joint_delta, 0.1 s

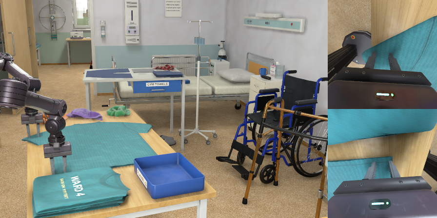R joints 105 57 -125 119 -66 -3 59, 392 -246 856, 0 0 -100, -100 0 0, 36. L joints 106 74 -128 135 -70 -13 58, 298 270 855, 0 0 -100, 100 0 0, 37. Torso joints 720. Base. Camera 321 -1737 1530, 34 90 -27, 94 -35 0

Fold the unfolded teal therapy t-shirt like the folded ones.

R497499499498503498499500 L496498499497504498499500 B500500500
